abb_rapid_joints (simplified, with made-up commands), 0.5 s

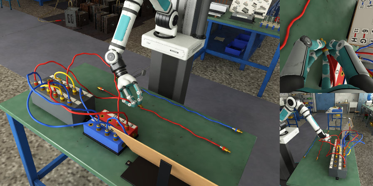R joints 1 40 108 76 49 -45, 618 179 99, 19 73 -66, 96 -29 -5, 15, tips 0 -19 144, 12 -5 146, 8 9 146, -10 11 145, -16 -6 147. Torso joints 701. Base. Camera 1390 678 798, -70 -44 -57, -57 82 6
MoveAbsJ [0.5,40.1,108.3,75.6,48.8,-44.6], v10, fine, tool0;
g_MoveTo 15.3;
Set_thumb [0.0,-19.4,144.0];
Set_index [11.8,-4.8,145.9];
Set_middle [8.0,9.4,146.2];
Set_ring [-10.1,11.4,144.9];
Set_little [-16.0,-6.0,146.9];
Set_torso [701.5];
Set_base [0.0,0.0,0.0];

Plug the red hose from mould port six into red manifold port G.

MoveAbsJ [-1.3,31.0,115.5,83.8,33.2,-93.7], v100, fine, tool0;
g_MoveTo 0.8;
Set_thumb [0.0,-14.4,142.0];
Set_index [-2.9,1.6,136.4];
Set_middle [-2.0,-2.6,137.2];
Set_ring [-1.2,1.5,138.0];
Set_little [1.0,0.0,136.9];
Set_base [-0.1,-0.1,0.0];
